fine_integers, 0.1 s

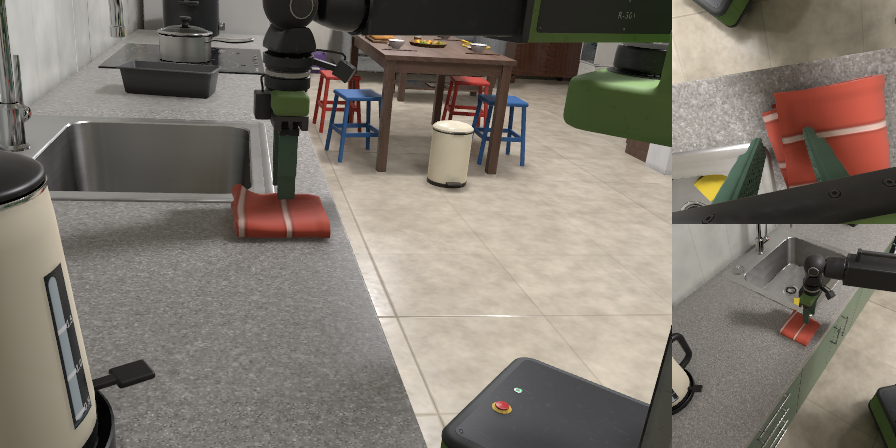R 359 710 951, 3 -3 -100, -76 65 -4, 46. Camera -272 1434 1261, 55 -75 -36, -79 -61 6
35923,71017,95052,-13032,28452,-546,4576

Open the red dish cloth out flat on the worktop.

35908,71024,93652,-13036,28448,-558,4576
